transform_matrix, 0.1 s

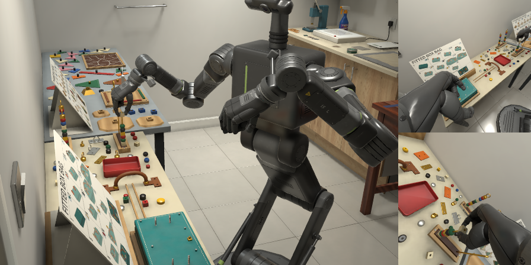R 288 -531 172, -6 -19 -98, 96 -27 0, 4, tips 16 33 124, 16 61 125, 6 45 63, -10 43 56, -22 42 51. L 429 202 375, -27 -28 -92, -76 65 2, 29, tips 15 -16 124, 15 -78 125, 6 -44 74, -10 -41 66, -22 -39 59. Base. Camera 1232 872 826, -64 -65 -41, -71 70 1
right matrix: 0.260 0.964 -0.056 0.288 0.945 -0.266 -0.192 -0.531 -0.200 -0.003 -0.980 0.172; gripper: 0.004; thumb: 0.016 0.033 0.124; index: 0.016 0.061 0.125; middle: 0.006 0.045 0.063; ring: -0.010 0.043 0.056; little: -0.022 0.042 0.051
left matrix: -0.595 -0.756 -0.272 0.429 -0.703 0.654 -0.281 0.202 0.390 0.024 -0.920 0.375; gripper: 0.029; thumb: 0.015 -0.016 0.124; index: 0.015 -0.078 0.125; middle: 0.006 -0.044 0.074; ring: -0.010 -0.041 0.066; little: -0.022 -0.039 0.059
base: 0.000 0.000 0.000

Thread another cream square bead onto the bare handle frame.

right matrix: 0.265 0.964 0.010 0.288 0.964 -0.265 0.034 -0.531 0.035 0.001 -0.999 0.167; gripper: 0.000; thumb: 0.018 0.047 0.119; index: 0.018 0.048 0.121; ring: -0.010 0.044 0.055
left matrix: -0.595 -0.756 -0.273 0.429 -0.702 0.654 -0.281 0.202 0.392 0.025 -0.920 0.375; gripper: 0.030; index: 0.015 -0.077 0.125; middle: 0.006 -0.043 0.074; ring: -0.010 -0.041 0.065; little: -0.021 -0.039 0.059
